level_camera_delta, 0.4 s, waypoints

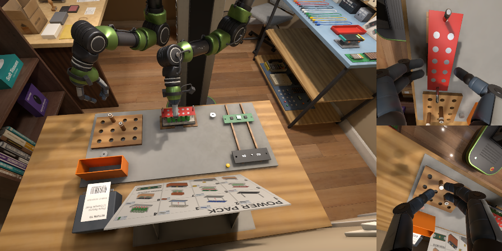R -347 526 468, 0 100 0, 77 0 64, 18, tips 0 -18 146, 12 17 146, -12 17 147. L -37 598 463, 3 100 0, 12 -1 -99, 53, tips 0 35 133, 12 -35 135, -12 -35 135. Base. Camera 688, 3 84 55, 100 -3 0

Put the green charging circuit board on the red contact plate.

R500500500500500500501t500501500i500499500m500500501 L500433501500500500501t500500500i500500500m500500500 B500500500
